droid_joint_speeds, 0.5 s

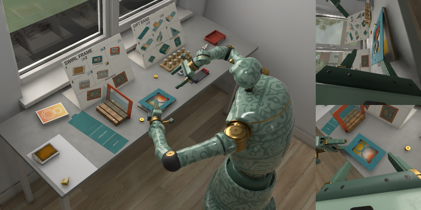R joints 93 45 -60 126 -146 93 12, 577 -110 157, 55 39 -74, 57 -82 0, 110. L joints 96 48 -103 103 -116 -15 -80, 622 61 66, 46 -88 -14, 5 18 -98, 67. Torso joints 131. Base. Camera 135 1413 1542, 23 -66 -71, -91 -41 9

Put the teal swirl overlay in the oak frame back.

[0.00, 0.00, 0.00, 0.00, 0.00, 0.00, 0.00, 0.00, -0.02, 0.01, 0.01, -0.01, 0.04, -0.16, 0.15, 0.00, 0.000, 0.000, 0.000, 0.000]
